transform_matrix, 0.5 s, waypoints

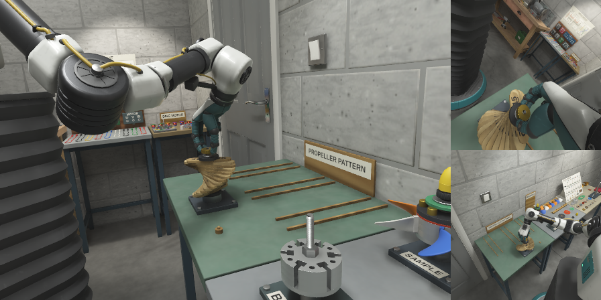R 399 -337 154, -1 0 -100, 20 98 0, 30, tips 15 22 124, 23 67 126, 7 67 126, -10 40 66, -22 39 59. Base. Camera -148 -867 322, 74 63 -22, 64 -77 -7
matrix: -0.979 0.202 -0.005 0.399 0.202 0.979 0.003 -0.337 0.006 0.002 -1.000 0.154; gripper: 0.030; thumb: 0.015 0.022 0.124; index: 0.023 0.067 0.126; middle: 0.007 0.067 0.126; ring: -0.010 0.040 0.066; little: -0.022 0.039 0.059
base: 0.000 0.000 0.000

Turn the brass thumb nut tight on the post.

matrix: -0.431 0.902 -0.002 0.398 0.902 0.431 0.002 -0.338 0.003 -0.001 -1.000 0.154; gripper: 0.012; thumb: 0.016 0.038 0.121; index: 0.023 0.060 0.124; middle: 0.006 0.058 0.122; ring: -0.010 0.040 0.063; little: -0.021 0.039 0.057
